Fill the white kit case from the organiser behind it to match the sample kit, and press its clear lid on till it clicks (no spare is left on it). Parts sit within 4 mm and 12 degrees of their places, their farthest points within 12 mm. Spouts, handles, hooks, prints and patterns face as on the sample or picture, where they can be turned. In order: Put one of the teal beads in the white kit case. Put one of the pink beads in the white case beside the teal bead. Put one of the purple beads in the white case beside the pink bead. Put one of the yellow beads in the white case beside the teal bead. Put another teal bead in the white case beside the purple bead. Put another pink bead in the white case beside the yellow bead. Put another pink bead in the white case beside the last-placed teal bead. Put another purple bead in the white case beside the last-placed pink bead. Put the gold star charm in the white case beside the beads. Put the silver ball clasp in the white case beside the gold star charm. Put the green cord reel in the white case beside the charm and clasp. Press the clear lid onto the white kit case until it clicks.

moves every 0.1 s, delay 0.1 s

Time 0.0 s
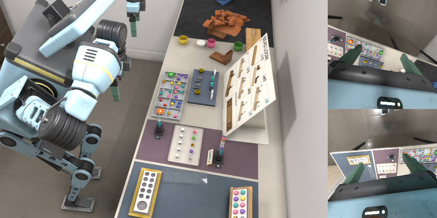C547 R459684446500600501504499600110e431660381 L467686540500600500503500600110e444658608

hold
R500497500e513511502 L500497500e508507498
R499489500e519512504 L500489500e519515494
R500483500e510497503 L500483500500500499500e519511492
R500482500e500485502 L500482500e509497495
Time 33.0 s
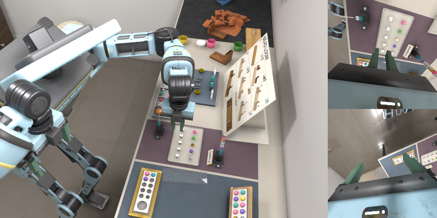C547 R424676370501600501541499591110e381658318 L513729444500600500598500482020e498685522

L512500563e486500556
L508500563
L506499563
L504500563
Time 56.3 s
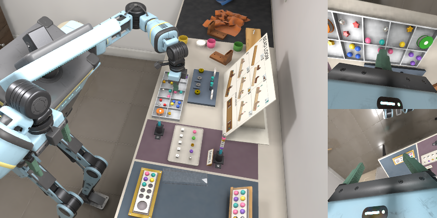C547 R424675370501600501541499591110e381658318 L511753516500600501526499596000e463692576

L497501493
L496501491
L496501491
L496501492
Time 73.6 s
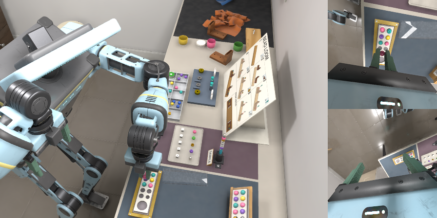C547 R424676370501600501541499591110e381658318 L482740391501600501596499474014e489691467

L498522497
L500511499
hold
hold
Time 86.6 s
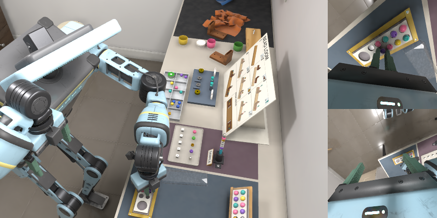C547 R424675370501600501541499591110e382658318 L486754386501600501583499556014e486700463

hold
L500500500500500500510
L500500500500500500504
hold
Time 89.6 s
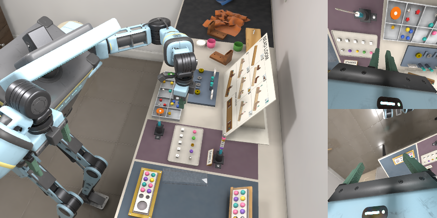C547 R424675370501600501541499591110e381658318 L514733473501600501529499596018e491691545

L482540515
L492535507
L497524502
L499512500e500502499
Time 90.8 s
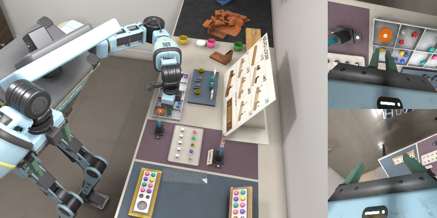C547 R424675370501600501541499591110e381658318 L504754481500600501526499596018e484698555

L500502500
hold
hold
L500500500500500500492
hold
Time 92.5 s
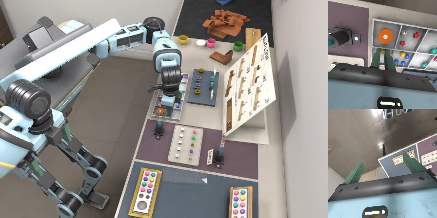C547 R424675370501600501541499591110e381658318 L504753481500600501526499596013e484697555

L505462495
L515459485501504500500
L525461474501507500500
L534471465500509500500e521488459
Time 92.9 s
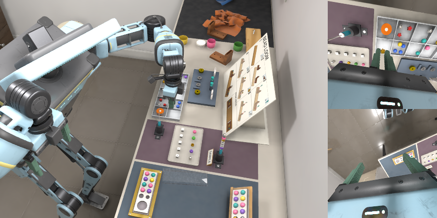C547 R424675370501600501541499591110e381658318 L509737477500600501531499595013e490692547

L540483460500510500500e520489453
L542492457500511500500e518493448
L541496454500511500500e514495446
L536499451500511499500e511495441
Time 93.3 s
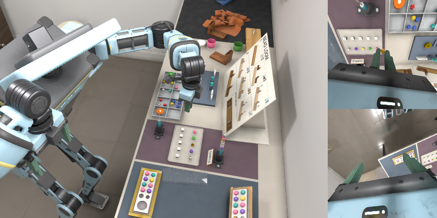C547 R424675370501600501541499591110e381658318 L524730462499600501543499590013e496689531

L527499448499511499500e506495442
L504500448499511499500e502497450
L480501452500510498500e499500463
L461501461500510498500e499501476
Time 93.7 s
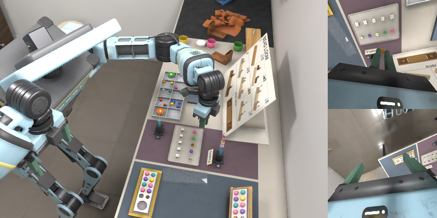C547 R424676370501600501541499591110e381658318 L533729437499600501559499581013e500687503

L449501470500511500500e499502486
L444501477500511501500e499502489
L443500480500511500500e498500489
L442500481500511500500
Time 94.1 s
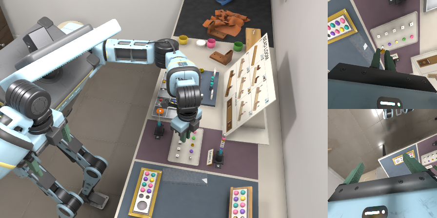C547 R424675370501600501541499591110e381658318 L514729425501600501570498572013e499688499

L443501480500511501500
L446502475500510501500
L451501468500510501500
L465503457500511500500
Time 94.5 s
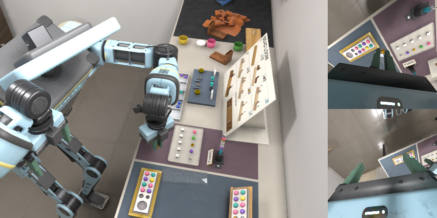C547 R424676370501600501541499591110e381658318 L490729415501600501581498559013e498688490

L481507447500510500500e481498450
L491516445500507500500e477501450
L496525448499504500500e476508457
L499533462499502500500e480514468
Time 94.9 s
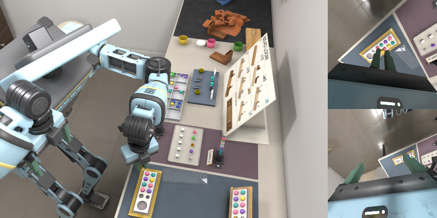C547 R424676370501600501541499591110e381658318 L479733394501600502588498547013e490689468

L500539478499501500500e488518483
L501533490e495516494
L501523497
L501511499
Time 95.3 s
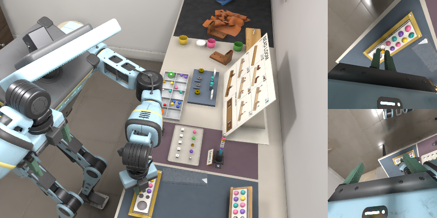C547 R424676370501600501541499591110e381658318 L479748382501600501589499545013e484695458

hold
hold
L501503500500502500500
L501506500
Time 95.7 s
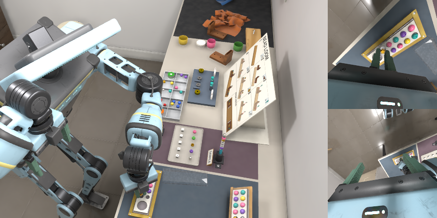C547 R424675370501600501541499591110e381658318 L479750382501600501589499545013e483697458

L500509500500501500500
L500509500
L500506500
hold
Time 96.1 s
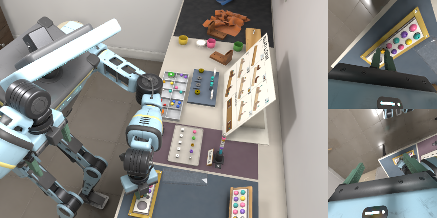C547 R424675370501600501541499591110e381658318 L479754382501600501590499543013e483699458

hold
L500500500
L500500500500500500510
L500500500500500500505
hold
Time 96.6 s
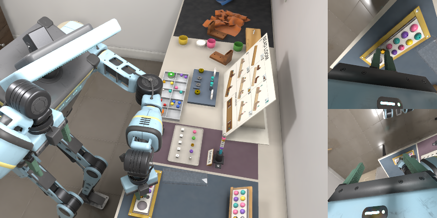C547 R424675370501600501541499591110e381658318 L479754382501600501590499543014e483699458

hold
hold
hold
hold
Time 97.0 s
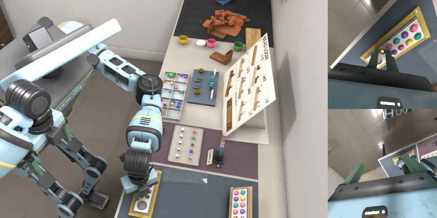C547 R424675370501600501541499591110e381658318 L479754382501600501590499543018e483699458

hold
L500493500
L500484500
L502472503
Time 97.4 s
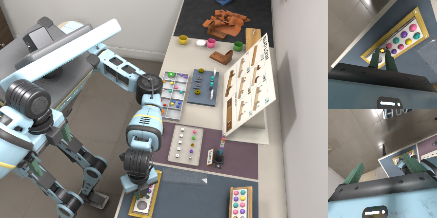C547 R424675370501600501541499591110e381658318 L479751382501600501590499543018e483697458

L504464508500499500482
L510459520500495500500
L517461534500492500500e520479532
L522472545500490500500e523485541
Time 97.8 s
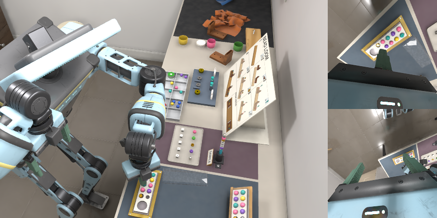C547 R424675370501600501541499591110e381658318 L483734390501600500587499549000e489689467

L525484552501489500500e523494549
L527493555501488501500e521500553
L527496555500488501500e517502553
L527497555500488500500e513502555
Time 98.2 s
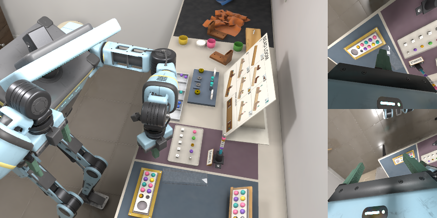C547 R424675370501600501541499591110e381658318 L494729414500600500577499564000e498688490

L527499556501488500500e508503554
L526500555501488500500e504503554
L526500555500488500500e500501555
L524502556501488501500e497504552
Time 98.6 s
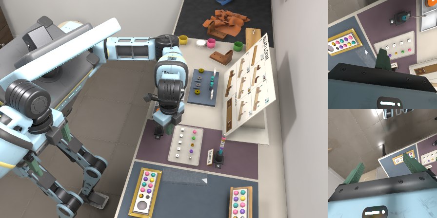C547 R424676370501600501541499591110e381658318 L505729439500600501564499577000e499689514

L523499556500488500500e493502551
L519500557500488500500e489501552
L516499559500488500500e485499551
L509500560501488500500
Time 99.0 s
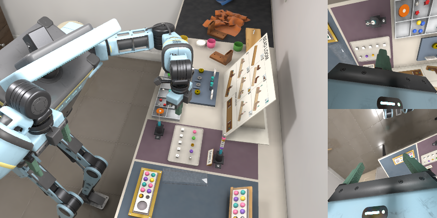C547 R424675370501600501541499591110e381658318 L513729464500600500549500587000e494690537

L501500560501488500500
L493501559500488500500
L486502559500489500500
L480504558500488500500
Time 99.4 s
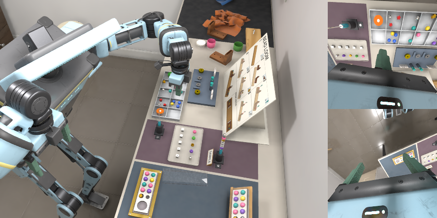C547 R424676370501600501541499591110e381658318 L512729487500600500534500594000e485690554

L477507556501489500500
L476513553501492501500
L478520549500495501500
L483529537500497501500
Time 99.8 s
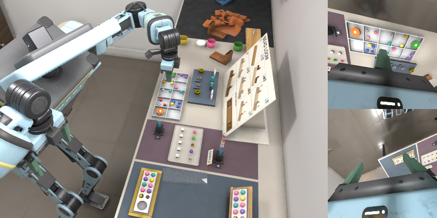C547 R424675370501600501541499591110e381658318 L501734512500600500521500598000e466690575

L489535523
L495531511
L499522504500499500500
L500511501
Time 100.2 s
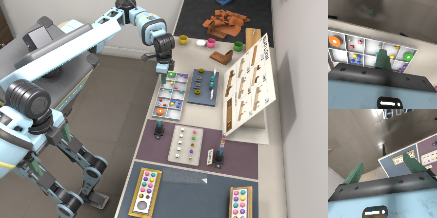C547 R424675370501600501541499591110e381658318 L497748521499600500518500598000e452689583

L500503500
hold
hold
L500506500
L500511500
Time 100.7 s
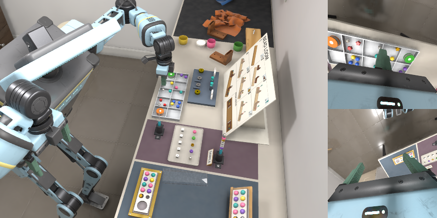C547 R424675370501600501541499591110e381658318 L497749521500600500518500598000e452690583

L500513500
L500511499
L499507496
L498502493
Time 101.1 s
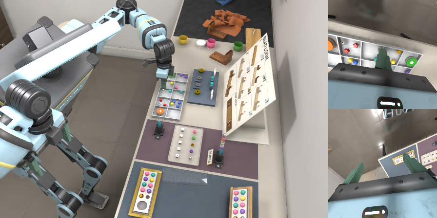C547 R424675370501600501541499591110e381658318 L497754521499600500518500598000e453690583

L498501491
L498501490
L498501490
L498501490
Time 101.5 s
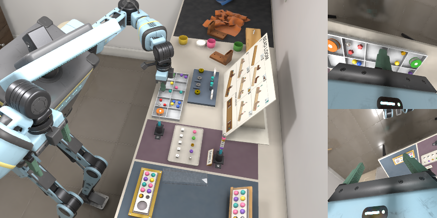C547 R424675370501600501541499591110e381658318 L496754517500600500518500598000e455691582

L498501492
L499500495
L499497498
L500494500
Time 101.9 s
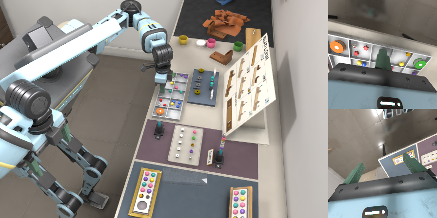C547 R424675370501600501541499591110e381658318 L495754514499600500518500598000e458692580

L500495502
L501497504500500500516
L501499504
L501500503
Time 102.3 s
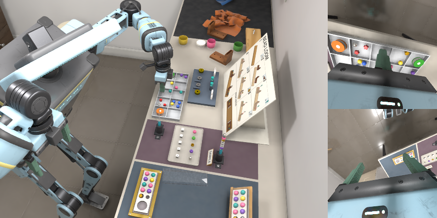C547 R424675370501600501541499591110e381658318 L495752515499600500518500598009e457691581

L500500502
hold
hold
hold
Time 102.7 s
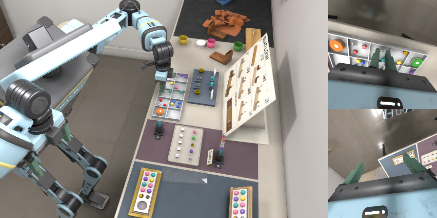C547 R424675370501600501541499591110e381658318 L496752515499600500518500598016e456691581

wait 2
L503501499
L505501499
hold
L501502500
L500507500
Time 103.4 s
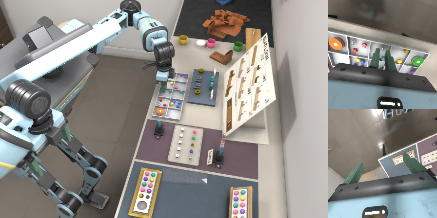C547 R424675370501600501541499591110e381658318 L497752515499600500518500598016e457691580

L500511500
L500508500
L500503500
hold
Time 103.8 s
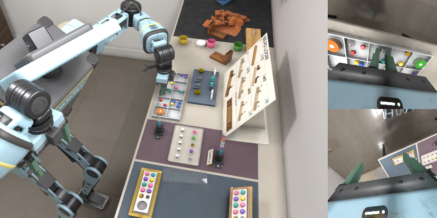C547 R424675370501600501541499591110e381658318 L497756515499600500518500598016e457692580

hold
L500500500500500500493
hold
hold
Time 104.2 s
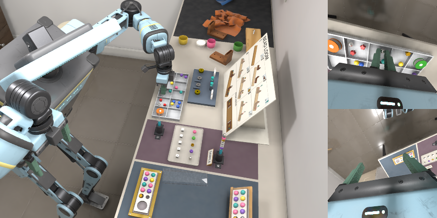C547 R424675370501600501541499591110e381658318 L497756515499600500518500598011e457692580

hold
L500500500500500500497
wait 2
L500490500
L500479499
L501468497500501500500
L503460492500502500500
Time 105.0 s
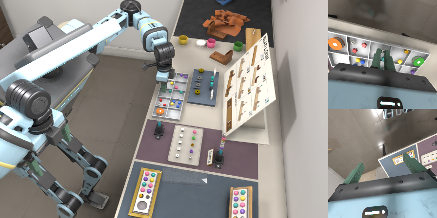C547 R424675370501600501541499591110e381658318 L497750515499600500518500598011e457691580

L508458478500505500500
L514461463501508500500e541498472
L519472450501509500500e550496459
L521483442500510500500e549496452
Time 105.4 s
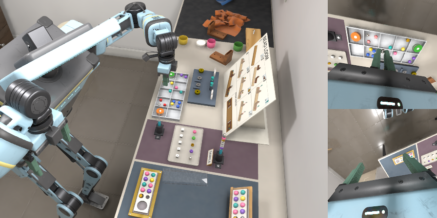C547 R424675370501600500541499591110e381658318 L502732503500600501527500596011e473690569

L520493439500511500500
L519497438500511500500
L514500438500511500500
L509500436499511499500
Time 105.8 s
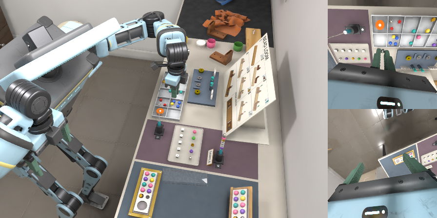C547 R424675370501600501541499591110e381658318 L511729476499600501542499591011e491690544

L504500436499511499500e521497443
L500501435500511500500e516495441
L496500435500511500500
L492500436499511500500
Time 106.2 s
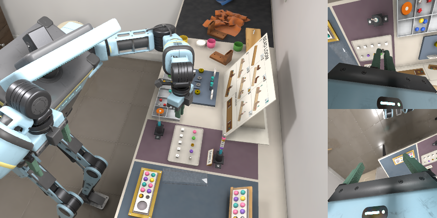C547 R424675370501600501541499591110e381658318 L512729448500600501557499582011e499689518

L487501437499511500500
L483501438499511499500
L478501439500511499500e492495443
L474502441500511500500e487494443
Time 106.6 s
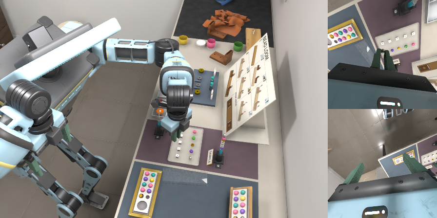C547 R424675370501600501541499591110e381658318 L507729420500600501570499572011e498688491

L470504443500511500500e483497446
L467507445499510500500e480500450
L467516448499507500500e477506451
L470522452499505499500
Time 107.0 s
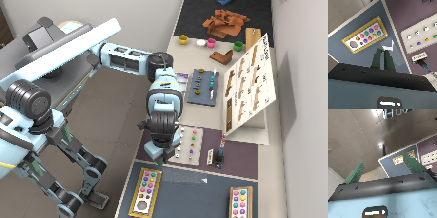C547 R424676370501600501541499591110e381658318 L494732395500600501580499560011e489688468

L478533465
L486539478
L494534490
L498524497
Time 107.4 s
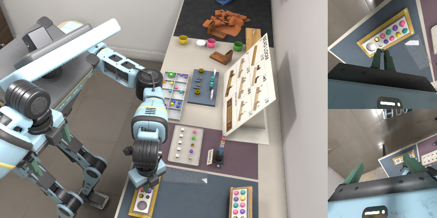C547 R424676370501600501541499591110e381658318 L485746381501600501582498557011e482695457

L500513500500501500500
hold
hold
hold
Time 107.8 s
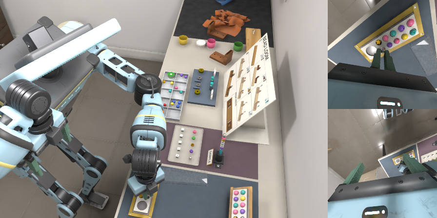C547 R424675370501600501541499591110e381658318 L485751381501600501583498556011e482697457

L501502500
L502505500
L501509500
L500510500
L500506500
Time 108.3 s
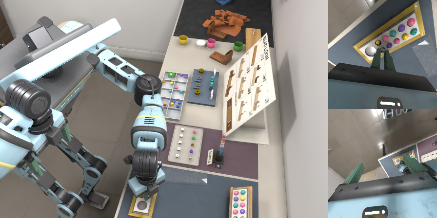C547 R424675370501600501541499591110e381658318 L485753381501600501583498556011e482699457

hold
hold
L500500500500500500505
hold
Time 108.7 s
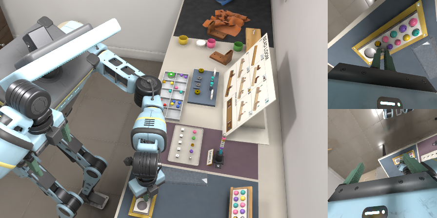C547 R424675370501600501541499591110e381658318 L485754381501600501583498556013e482699457

hold
hold
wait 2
L500493500
L500484500e501489500
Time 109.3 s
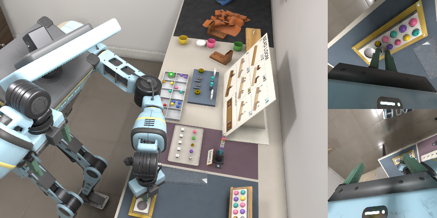C547 R424675370501600501541499591110e381658318 L485753381501600501583498556016e482699457

L502471503e504481504
L505462508500500500522
L513459522
L521461536
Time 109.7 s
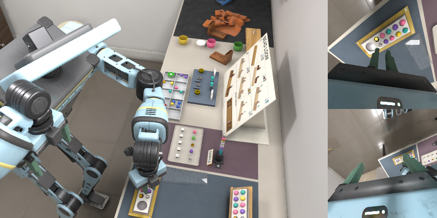C547 R424676370501600501541499591110e381658318 L488738385501600501583498556033e486690461

L528472548
L530485554e525494553
L531493556e521497554
L530496557e517499555
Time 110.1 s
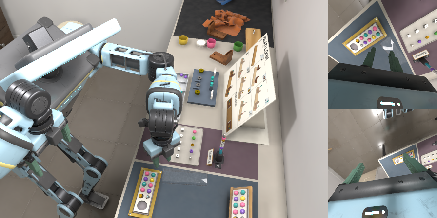C547 R424676370501600501541499591110e381658318 L499730405501600501582499557038e494687477

L527498558
L523500560
L519498561
L515500562500500500500
